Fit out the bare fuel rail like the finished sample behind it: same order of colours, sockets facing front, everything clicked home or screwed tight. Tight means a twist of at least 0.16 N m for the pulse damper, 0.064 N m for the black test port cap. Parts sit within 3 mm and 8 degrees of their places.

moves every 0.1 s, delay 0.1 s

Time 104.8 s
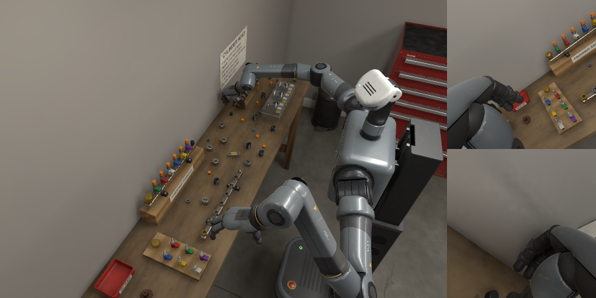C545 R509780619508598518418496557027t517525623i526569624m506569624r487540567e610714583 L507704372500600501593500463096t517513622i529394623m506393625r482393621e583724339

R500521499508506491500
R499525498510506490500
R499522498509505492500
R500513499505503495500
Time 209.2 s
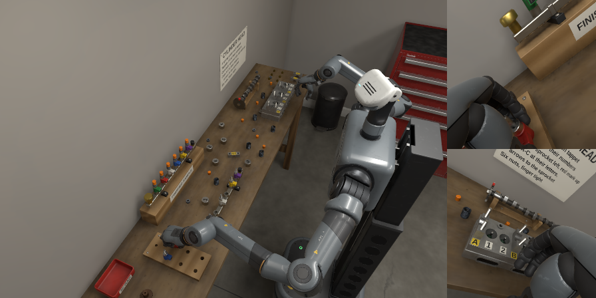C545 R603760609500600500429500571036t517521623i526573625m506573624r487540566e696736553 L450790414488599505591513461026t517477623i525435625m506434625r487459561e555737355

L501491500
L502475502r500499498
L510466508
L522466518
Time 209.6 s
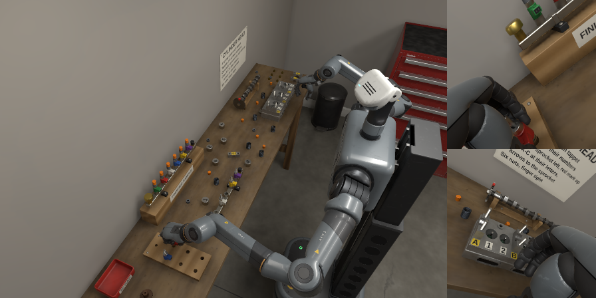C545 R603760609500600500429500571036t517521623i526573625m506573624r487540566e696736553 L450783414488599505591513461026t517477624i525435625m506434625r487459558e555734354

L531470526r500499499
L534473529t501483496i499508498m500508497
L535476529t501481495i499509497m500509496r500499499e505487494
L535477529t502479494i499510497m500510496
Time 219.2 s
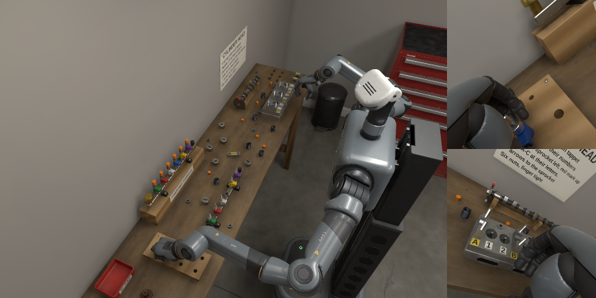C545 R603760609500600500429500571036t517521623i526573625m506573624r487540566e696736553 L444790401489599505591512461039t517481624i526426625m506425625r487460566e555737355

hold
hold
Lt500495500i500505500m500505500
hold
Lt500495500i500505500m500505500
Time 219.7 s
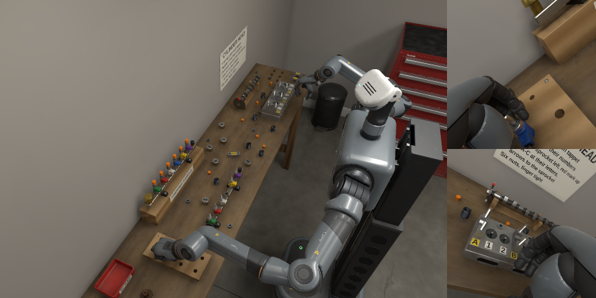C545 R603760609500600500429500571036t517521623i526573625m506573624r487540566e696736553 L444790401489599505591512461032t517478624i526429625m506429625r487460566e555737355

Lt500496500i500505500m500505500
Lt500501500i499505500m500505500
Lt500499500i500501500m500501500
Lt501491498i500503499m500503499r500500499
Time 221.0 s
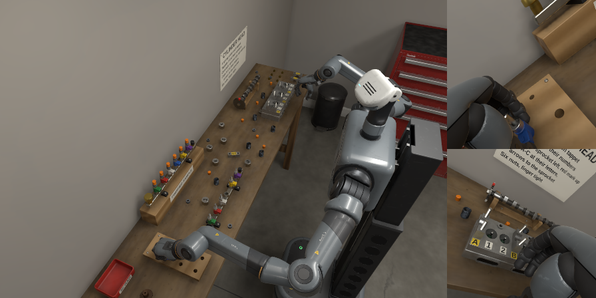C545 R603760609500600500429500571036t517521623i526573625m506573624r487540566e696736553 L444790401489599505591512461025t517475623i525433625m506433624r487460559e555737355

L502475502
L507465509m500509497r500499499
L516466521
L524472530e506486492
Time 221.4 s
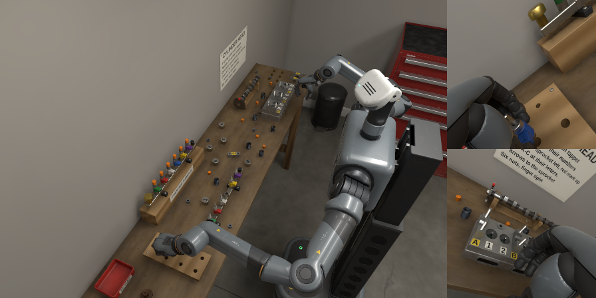C545 R603760609500600500429500571036t517521623i526573625m506573624r487540566e696736553 L446779404489599505591512461025t517474623i525433625m506433624r487458557e556731352

L529480535e505490494
L531484538e506495495
L531486539e503499498
L530485539
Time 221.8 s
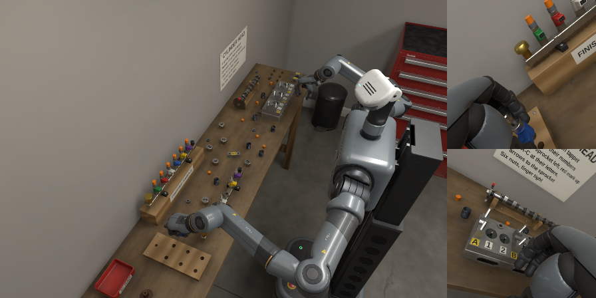C545 R603760609500600500429500571036t517521623i526573625m506573624r487540566e696736553 L458771417488599504591512461025t517474623i525433625m506433624r487458557e558729350

L531486539
L531485538
L531485538
L531486538
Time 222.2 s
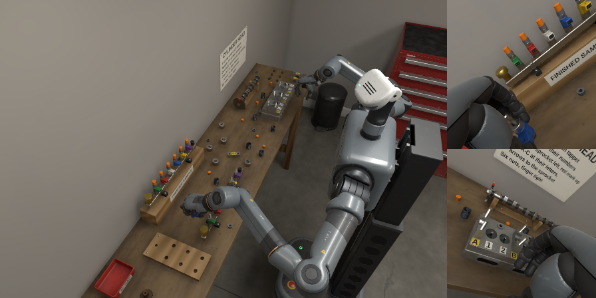C545 R603760609500600500429500571036t517521623i526573625m506573624r487540566e696736553 L471765433488599504591513461025t517474623i525433625m506433624r487458557e557730351

L531485538
L530485538
L530485539
L529494537
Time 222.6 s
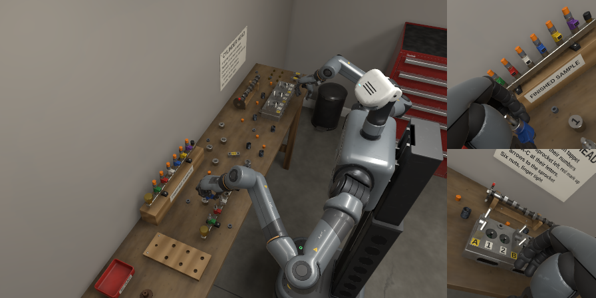C545 R603760609500600500429500571036t517521623i526573625m506573624r487540566e696736553 L485759450488599504591512461025t517474623i525433625m506433624r487458557e551733357

L527509533
L524524529501500499500e492518517
L519536524e498520514
L514540517e503520510
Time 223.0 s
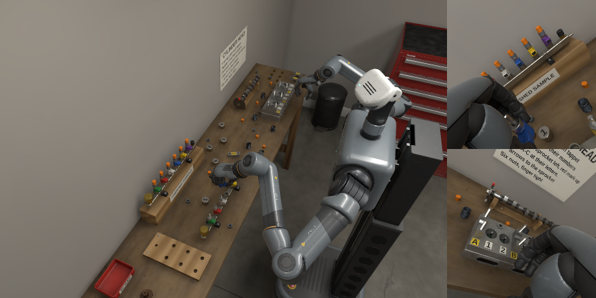C545 R603760609500600500429500571036t517521623i526573625m506573624r487540566e696736553 L497762464488599504591512461025t517474623i525433625m506433624r487458557e545740366

L509536510
L505525505
L501511501
hold
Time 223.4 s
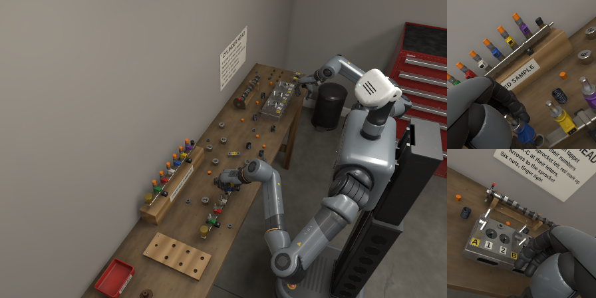C545 R603760609500600500429500571036t517521623i526573625m506573624r487540566e696736553 L501776469489599504591512461025t517474623i525433625m506433624r487458557e547747369

L500500499
hold
L500501500501500500500
L500504499502500499500
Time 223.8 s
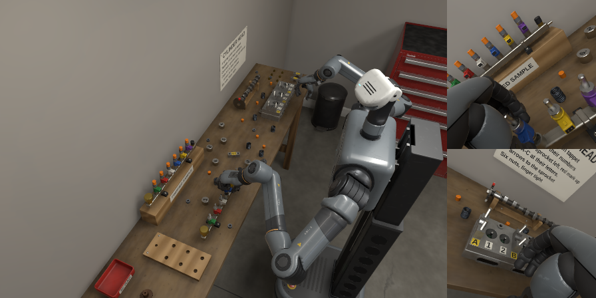C545 R603760609500600500429500571036t517521623i526573625m506573624r487540566e696736553 L501777469489599504591512461025t517474623i525433625m506433624r487458557e547747369

L500507499
L500509499
L500510500
L501509500
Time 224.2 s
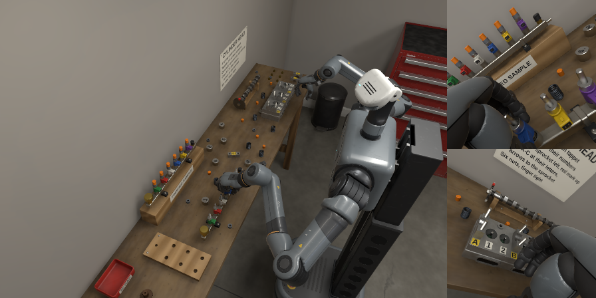C545 R603760609500600500429500571036t517521623i526573625m506573624r487540566e696736553 L501781469490599506591512461025t517474623i525433625m506433624r487458557e549749368

L501505500
hold
hold
L500501500500500499500t501485496i499509498m500507498r500499500
L500500500t500495499i500503499m500503499
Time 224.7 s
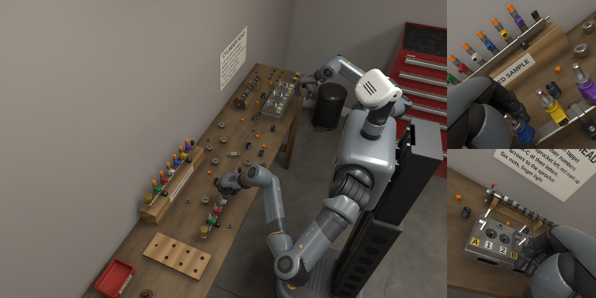C545 R603760609500600500429500571036t517521623i526573625m506573624r487540566e696736553 L501782469490599506591512461025t517474623i525432625m506433624r487458557e549749368

Lt500501500i500499500m500499500r500501500
Lt500501500i500499500m500499500r500501500
L500499499t500501500i500498500m500498500
L500496499t500502500i500498500m500498500
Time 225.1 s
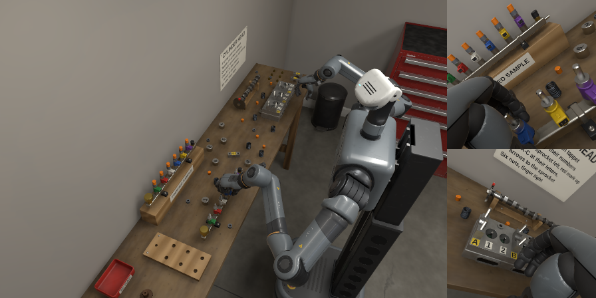C545 R603760609500600500429500571036t517521623i526573625m506573624r487540566e696736553 L501782469490599506591511461029t517476623i526431625m506431625r487458557e549749368

L500486500t500505500i500495500m500494500r500500502
L498476501r500501505
L491472503497501495500r500501505
L484473506494502490500m500499500r500501506
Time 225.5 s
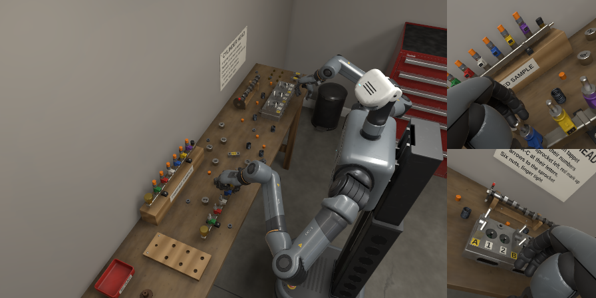C545 R603760609500600500429500571036t517521623i526573625m506573624r487540566e696736553 L501775469491599506591510461038t517481623i526426625m506426625r487459560e548747368

L477484510493502487500r500500505
L475496511494502488500
L484501507496501493500r500500502
hold
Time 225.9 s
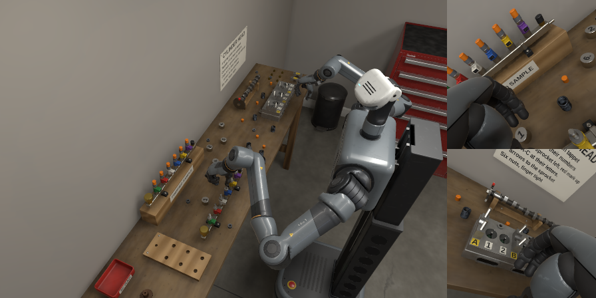C545 R603760609500600500429500571036t517521623i526573625m506573624r487540566e696736553 L492769473509599495590490458040t517481623i526425625m506425625r487459566e536742380

L501499499500500500500
L501499499
L500501500
L500505500
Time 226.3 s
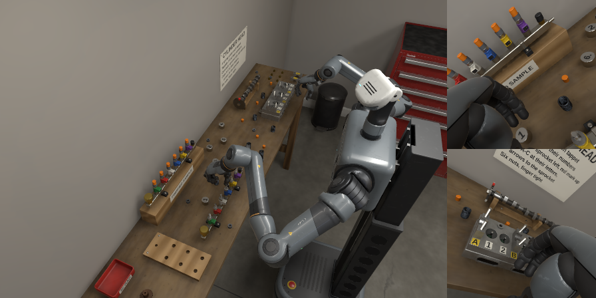C545 R603760609500600500429500571036t517521623i526573625m506573624r487540566e696736553 L492769473509599495590490458040t517481623i526425625m506425625r487460567e536742380

L501509500e502501496
L501513500e502502497
L501519499
L500523499t501497501
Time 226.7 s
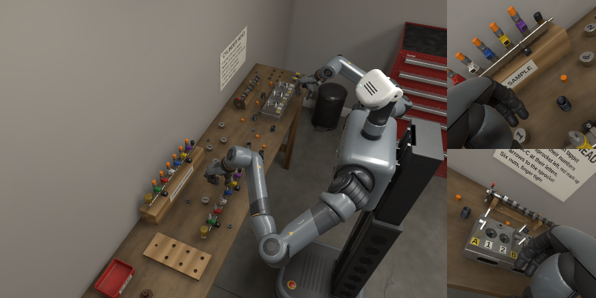C545 R604760609500600500429500571036t517521623i526573625m506573624r487540566e696736553 L492770473509600496590490458040t515482623i526425625m506425625r487460567e536742380

L500526499500500499500t502498501
hold
Lt504497501
hold
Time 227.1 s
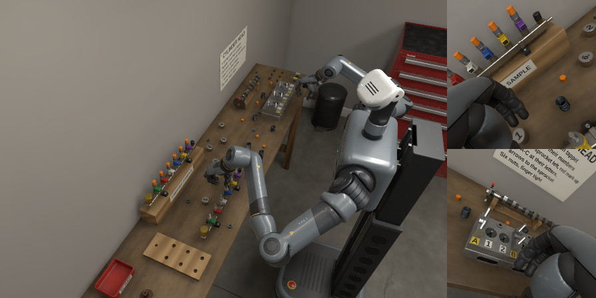C545 R604760609500600500429500571036t517521623i526573625m506573624r487540566e696736553 L492770474511599496590489458041t514482623i526425625m506425625r487460567e536742380

Lt505497502
L501523498t504497501i500503500m500503500
L501510498t502496501i499505500m500505500
L499495498500499502500t502496501m500505500
L491484498501495504500t502496501i500503500
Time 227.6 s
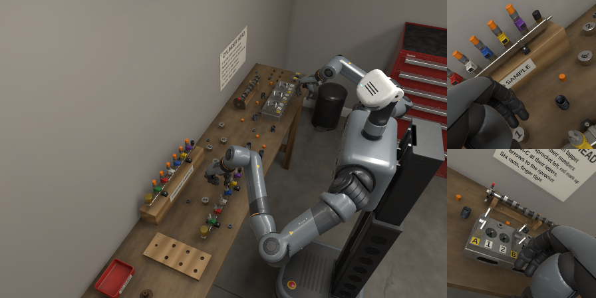C545 R604760609500600500429500571036t517521623i526573625m506573624r487540566e696736553 L493770473512599495590487458036t515480623i526428625m506428625r487460567e536742380

L483479497501490504500t501498500i500502500
L480494496500487503500t501491498i500505499m500504499r500500498
L477510496500485503500t500498500i500500499m500501500r500500501
L475519496500483503500i500499500m500499500r500500501
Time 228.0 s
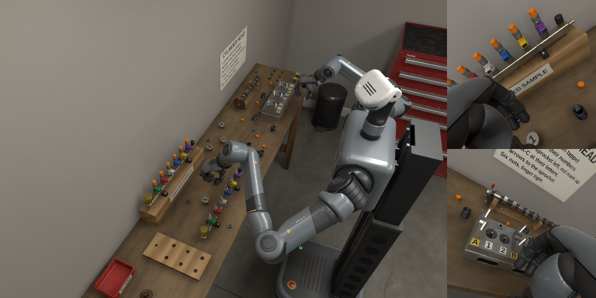C545 R604760609500600500429500571036t517521623i526573625m506573624r487540566e696736553 L485766472508600497596491472024t517473623i525433624m506433624r487460566e534742383

L474521496500483503500r500500501
L475521495500483503500t500501500
L477520496501483503500
L477520496500484503500e497504513
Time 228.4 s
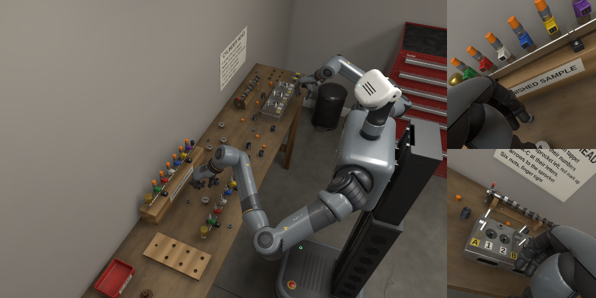C545 R603760609500600500429500571036t517521623i526573625m506573624r487540566e696736553 L475774471506600499600494494028t517475624i526431625m506431624r487460567e533744387

L476520496500484503500
L476521496500483503500
L477522496500484502500
L481522497500487502500
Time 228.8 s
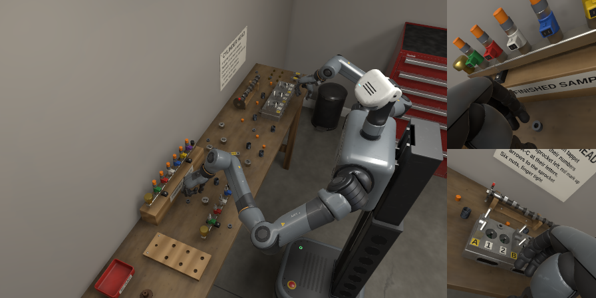C545 R603760609500600500429500571036t517521623i526573625m506573624r487540566e696736553 L464784469502600500597498523028t517475624i526431625m506431624r487460567e532747396

L486520497500490502500
L493513498
L498505500500498501500
hold
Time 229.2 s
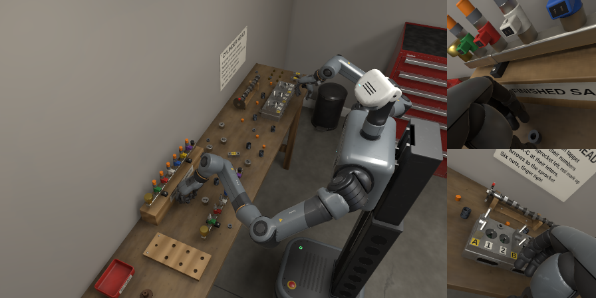C545 R603760609500600500429500571036t517521623i526573625m506573624r487540566e696736553 L458791468500600500594500534028t517475624i526431625m506431624r487460567e532749400

L501500499500500500500
L500500499
L498502499
L496503500
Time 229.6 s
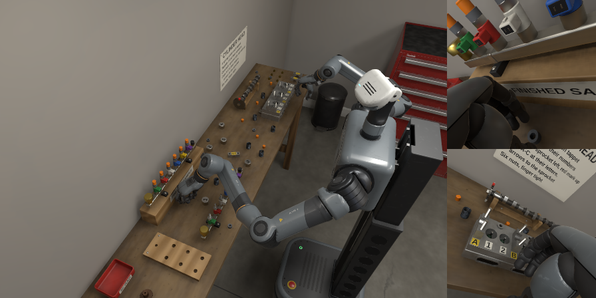C545 R603760609500600500429500571036t517521623i526573625m506573624r487540566e696736553 L459791468500600500594500535028t517475624i526431625m506431624r487460567e532749399

L497504500
L499505501
L500506501
L500506500
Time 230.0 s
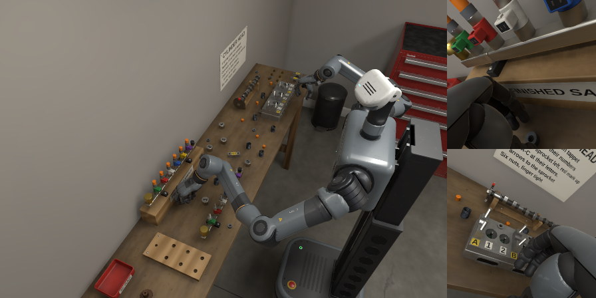C545 R603760609500600500429500571036t517521623i526573625m506573624r487540566e696736553 L457793468500600500594500534028t517475624i526431625m506431624r487460567e532749400

L500506500
L500506500500500499500
L500506500
L501506500
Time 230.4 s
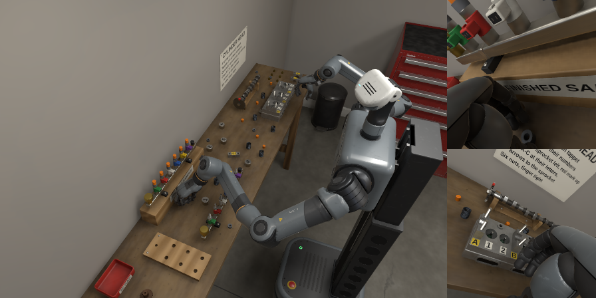C545 R603760609500600500429500571036t517521623i526573625m506573624r487540566e696736553 L457795468500600500594500535028t517475624i526431625m506431624r487460567e533750401

L500500500
L500500500
Lt500501500
hold
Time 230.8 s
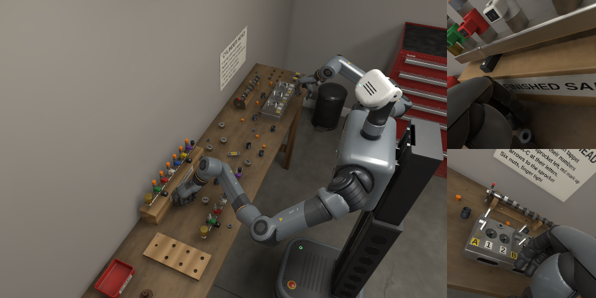C545 R603760609500600500429500571036t517521623i526573625m506573624r487540566e696736553 L457796469501600500594499534028t517475624i525431625m506431624r487460567e533750401

hold
hold
L500500500500500501500t500498500i500501500m500501500
L500501500t500495500i500505500m500505500
hold
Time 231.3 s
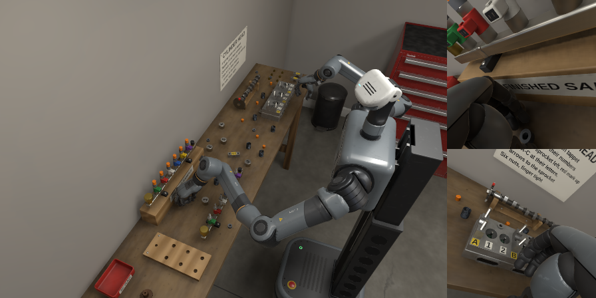C545 R603760609500600500429500571036t517521623i526573625m506573624r487540566e696736553 L457795469500600500594500534027t517475624i525432625m506431624r487460567e533750401

Lt500495500i500505500m500505500
Lt500495500i500505500m500505500
Lt500495500i500505500m500505500
Lt500494500i500505500m500505500
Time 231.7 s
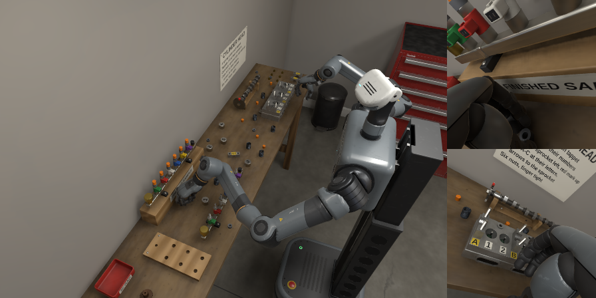C545 R603760609500600500429500571036t517521623i526573625m506573624r487540566e696736553 L457795469500600500594500534017t517471624i525438625m506437625r487460567e533750401

Lt500494500i500505500m500505500
Lt500499499i500500499m500505500
Lt501493498i500503499m500502499
Lt501485496i499506498m500504498r500500498
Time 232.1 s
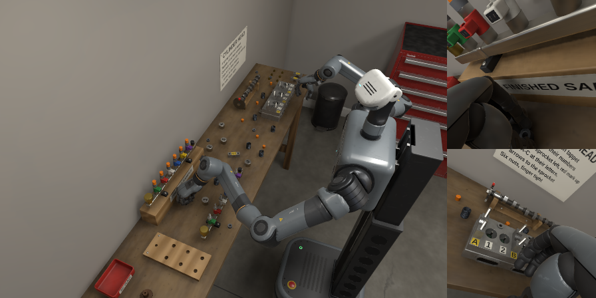C545 R603760609500600500429500571036t517521623i526573625m506573624r487540566e696736553 L457795469500600500594500534012t517470624i525441625m506443625r487460567e533750401

Lt502478493i499510497m500506496r500500497
Lt502478492i499511496m500508495r500500497
Li499512496m500509496r500500497
L500498499t503480493m500509496r500500497
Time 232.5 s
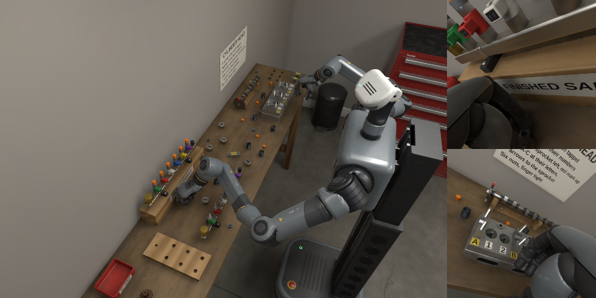C545 R603760609500600500429500571036t517521623i526573625m506573624r487540566e696736553 L457795469500600500594500534008t516466624i525441625m506443624r487460564e533750401

L502485498500501500500r500500497
L505470496500503500500
L514465490500509500500i499513495r500500497
L524469484500514500500
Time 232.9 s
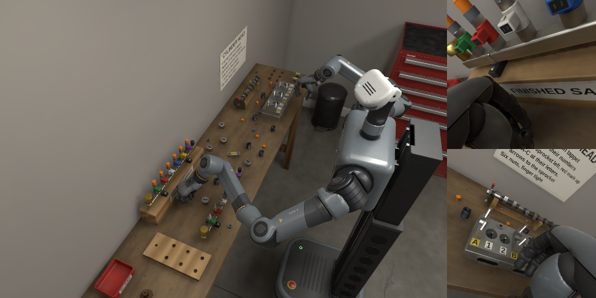C545 R603760609500600500429500571036t517521623i526573625m506573624r487540566e696736553 L458789468500600500595500533008t516466623i525441625m506443624r487460561e533749399

L529472480500517500500e511490457
L530474479500518500500r500499498e513487456
L530474480500517500500
L531474480500517499500
